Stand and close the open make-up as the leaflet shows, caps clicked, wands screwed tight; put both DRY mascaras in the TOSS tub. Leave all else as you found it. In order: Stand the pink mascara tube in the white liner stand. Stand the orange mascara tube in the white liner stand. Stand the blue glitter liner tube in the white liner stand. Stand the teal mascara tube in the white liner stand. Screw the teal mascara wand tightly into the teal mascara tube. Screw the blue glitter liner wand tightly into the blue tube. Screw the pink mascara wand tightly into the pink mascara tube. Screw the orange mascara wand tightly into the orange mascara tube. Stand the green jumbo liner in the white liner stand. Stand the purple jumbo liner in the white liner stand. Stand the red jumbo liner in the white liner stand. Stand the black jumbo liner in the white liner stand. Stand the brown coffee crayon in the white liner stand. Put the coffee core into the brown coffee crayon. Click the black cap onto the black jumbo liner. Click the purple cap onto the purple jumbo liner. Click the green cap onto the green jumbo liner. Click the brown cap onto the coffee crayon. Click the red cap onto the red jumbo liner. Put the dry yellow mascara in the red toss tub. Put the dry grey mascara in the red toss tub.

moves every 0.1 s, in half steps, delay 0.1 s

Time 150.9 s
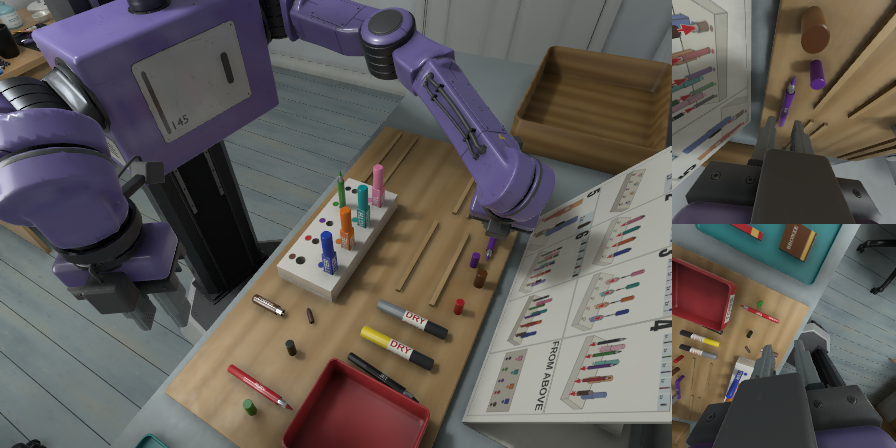C548 R442600308500600500400500493029e360537323 L559641372521587545409500542024e514580423

L500538500
L500520500
hold
hold
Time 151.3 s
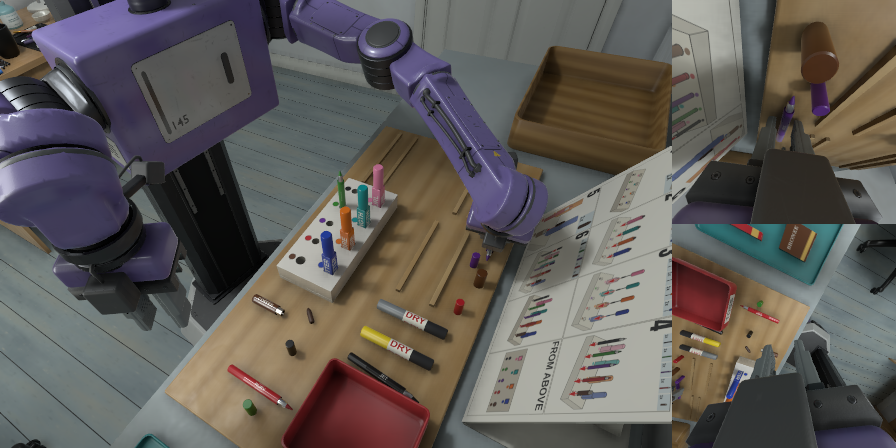C548 R443600308500600500400500493029e360537323 L559647371521586545409500542024e513583421

hold
L500500500500500500476
hold
hold
hold
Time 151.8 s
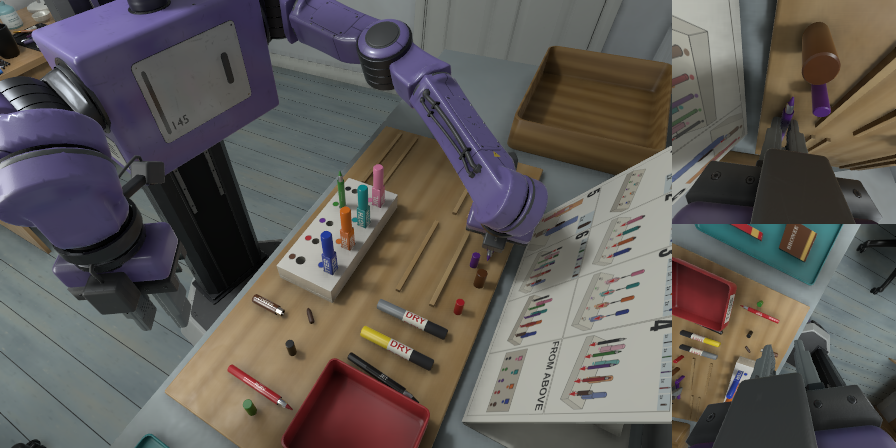C548 R443600308500600500400500493029e360537323 L559647371521586545409500542011e513583421

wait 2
L499470501500502500500
L497436500e515468517
L494394500501508501500e522450526
L490368502502514504500e522436526
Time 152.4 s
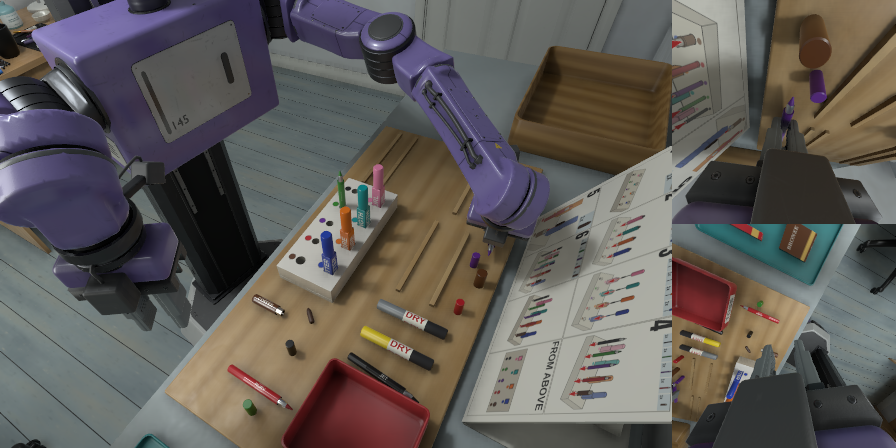C548 R443600307500600500400500493029e360537323 L559639371522587545410500544011e515579424

L486352503504520507500
L482348505506528508500
L469354504513546512500
L456368505519566515500e495402528
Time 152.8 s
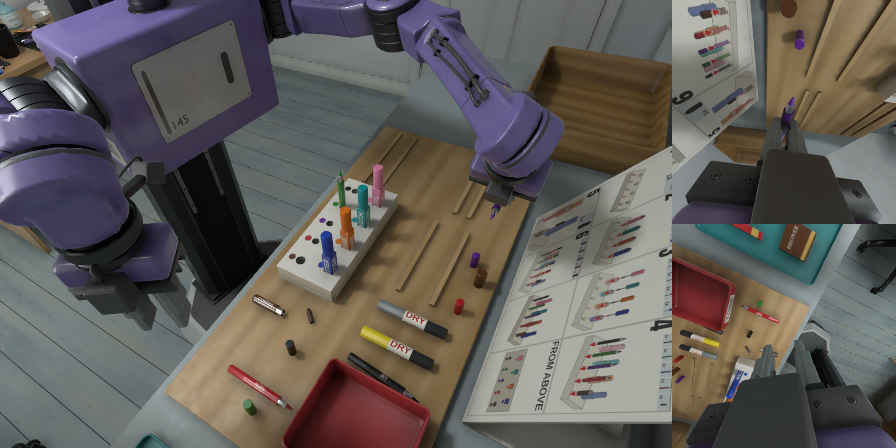C548 R443600308500600500400500493029e360537323 L556618372524587544416496554011e517570427

L444404507525584521500e495408534
L437440509530594523500e500428538
L431474509535600525500e504452534
R500500500 L429490507537602525500e508472530
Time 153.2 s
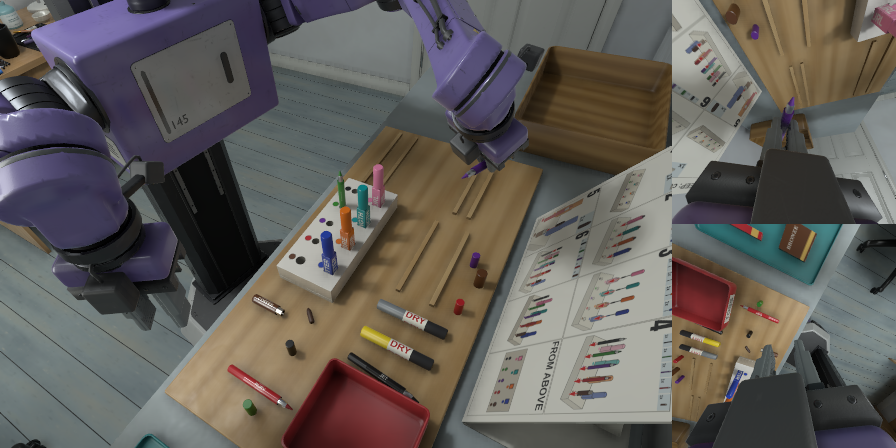C548 R442600308500600500400500493029e360537323 L547603372536584541450480584011e517555432

L429498507539602523500e505476524
L429498507543600522500e503482520
L428498506546600519500e499480513
L429498505547598517500e497484509
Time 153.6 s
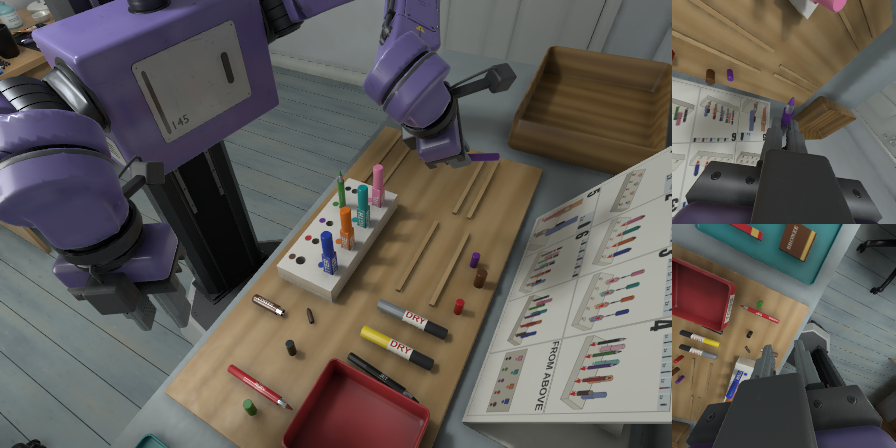C548 R442600308500600500400500493029e360537323 L536602373547581535507457590011e518551437

L429498505551596516500e493482504
L431498506553594514500e489480500
L429498507557594513500e484478496
L429498507560592510500e480474492
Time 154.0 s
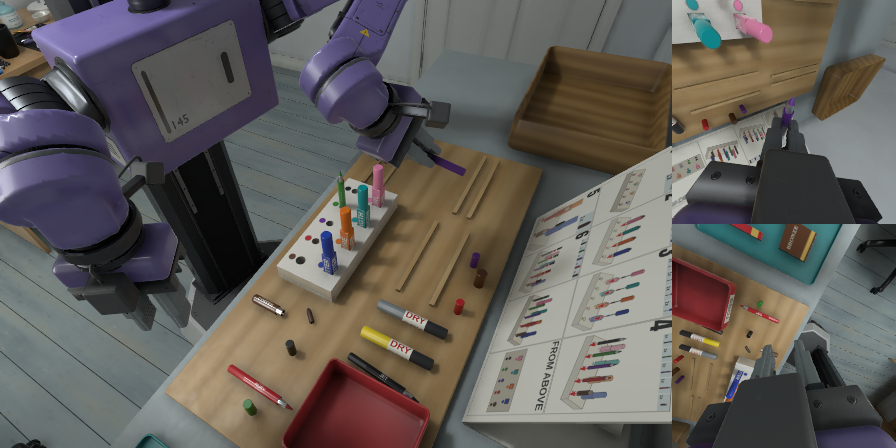C548 R442600308500600500400500493029e360537323 L523601374560575527558436551011e516547438

L428498506562590507500e476474488
L429496505564590505500e474474484
L429496505567588503500e468472481
L429496505569586500500e461468480
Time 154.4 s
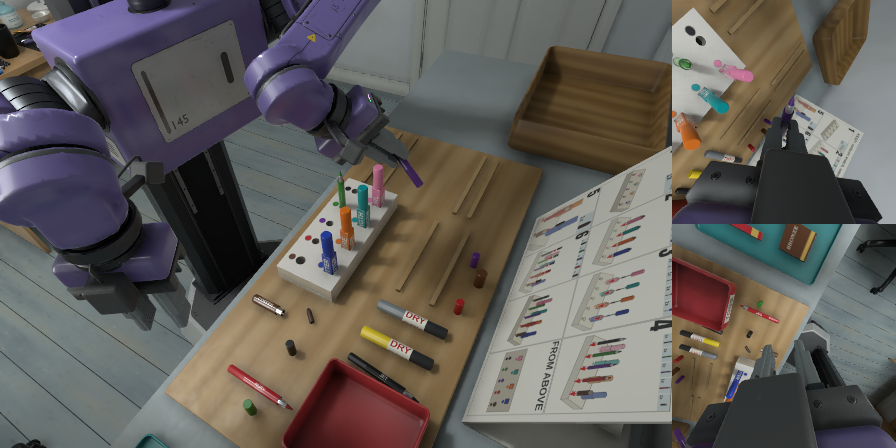C548 R442600307500600500400500493029e360537323 L511601375570569520571431491011e512543436

L428498506572582500500e457470476
L428498506575580497500e453470474
L428498506576578495500e453474471
L428504506579578492500e450480469
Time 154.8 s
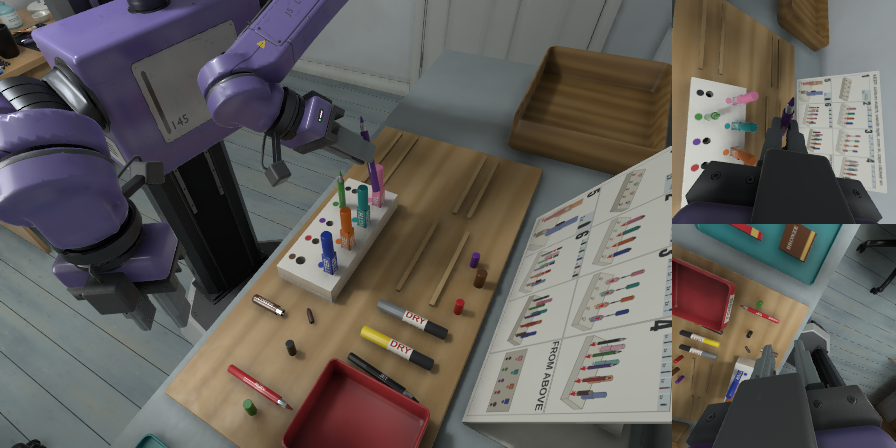C548 R442600308500600500400500493029e360537323 L500600376578561512553446434011e505538431

L428524506579576490500
L432550505578572488500
L441586504568562490500
L452612504556548493500
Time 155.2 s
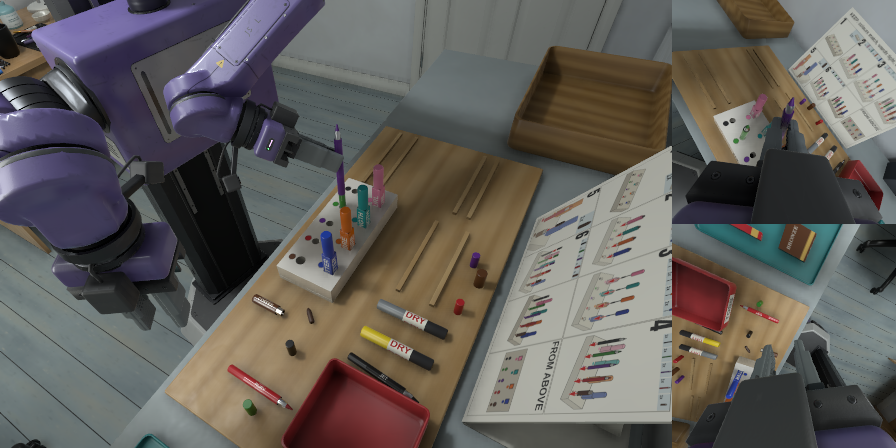C548 R442600308500600500400500493029e360537323 L489605377584554504520476405011e500538426

L466612501539534493500
L477594501525522497500
L487560502513512498500
hold
